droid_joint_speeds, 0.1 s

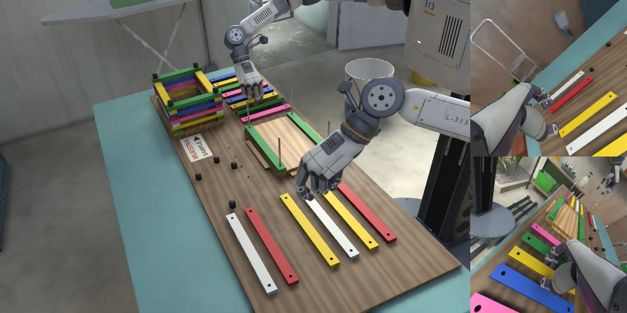R joints 67 72 -85 79 126 -71 -96, 471 -419 27, 0 0 -100, 0 100 0, 21, tips 15 27 124, 24 63 126, 6 63 125, -10 40 66, -21 39 59. L joints 82 53 -77 106 59 -72 49, 600 220 188, 0 0 -100, -99 10 0, 36, tips 15 -21 124, 24 -72 125, 6 -72 125, -10 -40 66, -21 -39 59. Torso joints 671. Base. Camera 922 716 756, -23 -75 -63, -92 37 -10

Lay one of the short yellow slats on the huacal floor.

[0.10, 0.07, 0.06, 0.14, -0.04, -0.09, 0.15, 0.95, 0.011, 0.023, -0.014, 0.000, 0.000, 0.000, -0.009, -0.012, -0.004, 0.000, 0.000, 0.000, 0.001, 0.000, -0.013, 0.00, 0.01, 0.00, 0.01, 0.00, 0.00, 0.00, 0.63, 0.000, 0.000, 0.000, 0.000, 0.000, 0.000, 0.000, 0.000, 0.000, 0.000, 0.000, 0.000, 0.000, 0.000, 0.000, 0.000, 0.000, 0.000, 0.00]
